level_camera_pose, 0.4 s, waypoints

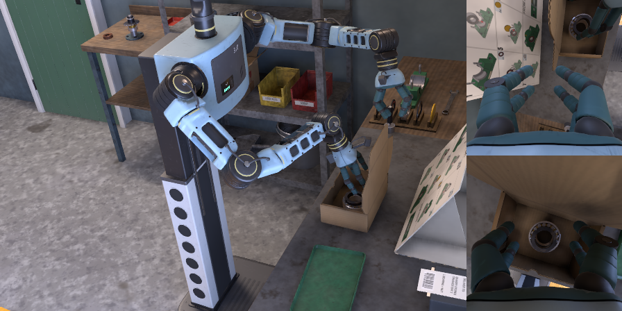R 254 1050 1380, 42 91 -7, -16 0 -99, 88, tips 19 -52 131, 19 52 131, -19 51 131, -19 -52 131. L 383 899 1495, 8 92 -39, -89 25 39, 33, tips 19 25 131, 19 -24 131, -19 -24 131, -19 25 131. Base. Camera 1160, -7 55 83, 99 13 0
R564763595542591493484500401088t500500500i500500500m500500500r500500500 L596725624508592461411525539033t500500500i500500500m500500500r500500500 B500500500

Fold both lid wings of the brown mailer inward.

R563760594542591494485501401073t500512500i500489500m500487500r500512500 L596725624508592461411524539033t500500499
